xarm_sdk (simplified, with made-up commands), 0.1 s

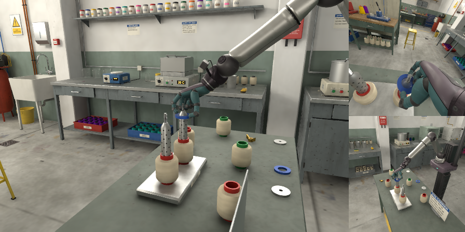R 723 133 212, 13 40 -91, 97 -25 3, 32, tips 16 14 112, 16 78 110, 6 45 63, -10 43 56, -22 42 50. Base. Camera 399 922 456, 40 -88 -28, -91 -41 -1
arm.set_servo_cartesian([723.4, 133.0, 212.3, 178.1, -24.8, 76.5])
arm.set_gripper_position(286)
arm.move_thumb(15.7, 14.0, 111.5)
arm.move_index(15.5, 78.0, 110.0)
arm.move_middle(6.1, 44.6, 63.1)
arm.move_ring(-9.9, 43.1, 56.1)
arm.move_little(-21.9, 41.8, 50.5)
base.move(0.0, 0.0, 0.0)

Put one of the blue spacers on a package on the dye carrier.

arm.set_servo_cartesian([722.8, 132.8, 168.2, 178.1, -24.9, 76.4])
arm.set_gripper_position(154)
arm.move_thumb(16.9, 24.2, 110.3)
arm.move_index(16.6, 67.9, 106.9)
arm.move_middle(6.1, 44.6, 63.0)
arm.move_ring(-10.1, 42.9, 56.0)
arm.move_little(-21.4, 41.3, 50.7)
